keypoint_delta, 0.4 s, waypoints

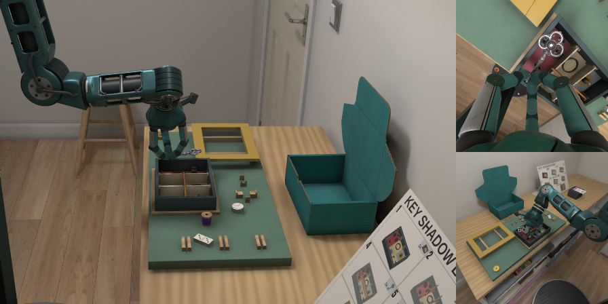R -110 706 1362, 8 99 13, 28 10 -95, 4, tips 0 -16 153, 6 3 151, -8 5 149. Base. Camera 803, 2 45 89, 100 -5 0

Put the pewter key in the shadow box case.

R516508497473502489464501496t500510496i491495495m504498498 B500500500
